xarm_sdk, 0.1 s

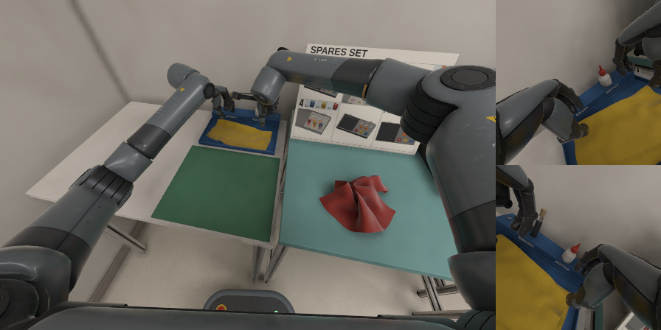R 717 -40 840, 10 -1 -99, 97 -21 10, 46, tips 17 15 124, 26 78 125, 6 78 124, -13 40 67. L 747 113 844, 6 -20 -98, -94 32 -12, 30, tips 17 -24 123, 26 -70 124, 6 -70 124, -13 -41 67. Base. Head 2 50. Camera 128 3 1257, 64 2 -77, 3 -100 0
right.set_servo_cartesian([716.9, -40.1, 840.5, 174.0, -0.7, 77.6])
right.set_gripper_position(410)
right.move_thumb(16.6, 15.0, 123.8)
right.move_index(26.4, 77.8, 124.8)
right.move_middle(5.6, 77.9, 124.3)
right.move_ring(-13.1, 40.4, 66.6)
left.set_servo_cartesian([746.8, 113.4, 844.0, -172.7, -9.8, -110.0])
left.set_gripper_position(268)
left.move_thumb(16.8, -23.6, 123.3)
left.move_index(25.7, -70.3, 124.4)
left.move_middle(5.6, -70.4, 124.2)
left.move_ring(-13.1, -40.6, 66.9)
base.move(0.0, 0.0, 0.0)
head.move(1.9, 50.0)

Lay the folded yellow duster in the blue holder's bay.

right.set_servo_cartesian([693.7, -41.7, 865.2, 175.5, -0.3, 80.6])
right.set_gripper_position(411)
right.move_thumb(16.5, 15.3, 123.8)
right.move_index(26.6, 77.9, 125.3)
right.move_middle(5.6, 78.2, 124.2)
right.move_ring(-13.2, 40.5, 66.3)
left.set_servo_cartesian([725.5, 125.5, 867.6, -174.3, -7.2, -110.3])
left.set_gripper_position(270)
left.move_thumb(16.7, -23.7, 123.3)
left.move_index(26.0, -71.0, 124.3)
left.move_ring(-13.2, -40.6, 67.0)
